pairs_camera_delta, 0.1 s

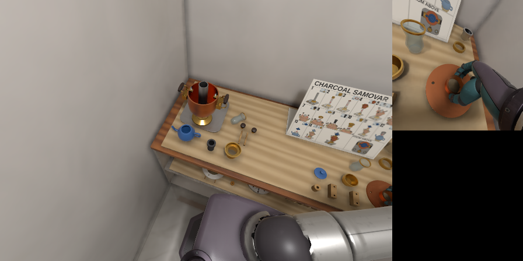R 842 289 787, -10 44 89, 66 -65 39, 49, tips 15 15 124, 24 79 126, 6 78 125, -10 40 65, -22 39 59. Base. Camera 858, 0 -51 -86

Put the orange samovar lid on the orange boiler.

position x=-1 y=-3 z=-3 grip=-16 thumb thumb_x=+2 thumb_y=+29 thumb_z=-7 index index_x=-2 index_y=-15 index_z=-3 middle middle_x=+0 middle_y=-13 middle_z=-4 ring ring_x=+0 ring_y=+0 ring_z=-3 little little_x=+1 little_y=+0 little_z=-3 | base forward=+0 left=+0 turn_left=+0.0
